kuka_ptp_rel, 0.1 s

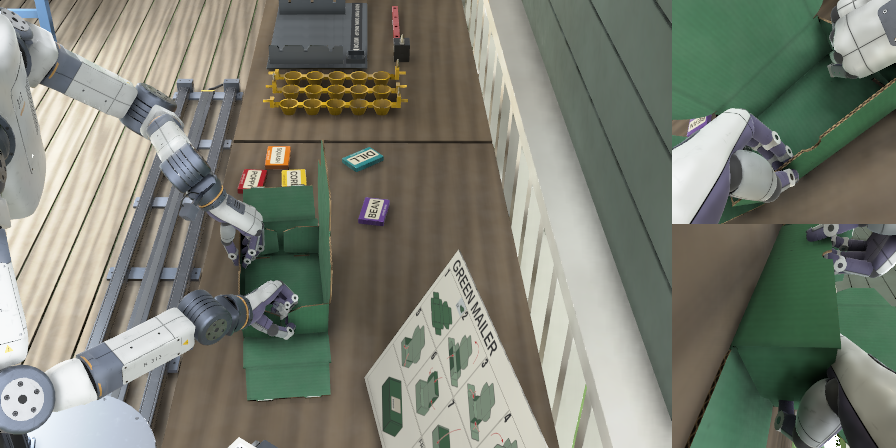R joints 4 42 -29 105 44 -24 -62, 542 -200 23, 74 -9 -66, 24 96 14, 0, tips 13 35 107, 20 48 106, 7 45 63, -11 43 56, -22 42 51. L joints 46 18 -75 107 20 -88 67, 463 -32 58, -8 1 -100, -98 19 8, 0, tips 15 -39 125, 21 -52 125, 5 -51 125, -13 -49 121, -28 -50 110. Torso joints 689. Base. Camera 408 -1395 1135, 14 79 -59, 98 -18 -1

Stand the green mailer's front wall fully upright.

R: PTP_REL {A1 -0.09, A2 0.06, A3 -0.02, A4 0.14, A5 -0.71, A6 0.07, A7 -0.41}
R: SET_middle({middle_x 0.0, middle_y -0.2, middle_z -1.7})
L: PTP_REL {A1 0.09, A2 -0.04, A3 0.08, A4 -0.03, A5 0.10, A6 -0.06, A7 -0.06}
